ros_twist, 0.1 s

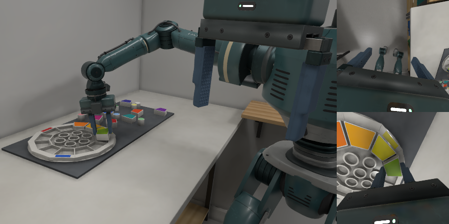R 306 -569 838, -11 9 -99, -78 60 14, 41. L 478 51 1126, 0 0 -100, 0 -100 0, 110. Base. Camera 734 198 1215, -66 -68 -32, -73 67 7

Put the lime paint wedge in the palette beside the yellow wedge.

right_twist: {linear: {x: 0.011, y: -0.009, z: 0.000}, angular: {x: 0.00, y: 0.00, z: 0.00}}
right_gripper: {position: 0.031}
left_twist: {linear: {x: 0.000, y: 0.000, z: 0.000}, angular: {x: 0.00, y: 0.00, z: 0.00}}
left_gripper: {position: 0.110}
cmd_vel: {linear: {x: 0.000, y: 0.000}, angular: {z: 0.00}}
